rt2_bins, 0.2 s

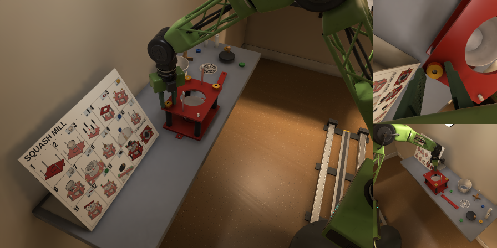R 822 264 118, 0 0 -100, -41 -91 0, 35. Base. Camera 247 839 855, 45 -53 -72, -76 -66 1

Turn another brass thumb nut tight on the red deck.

0 128 128 128 128 128 192 169 128 128 128
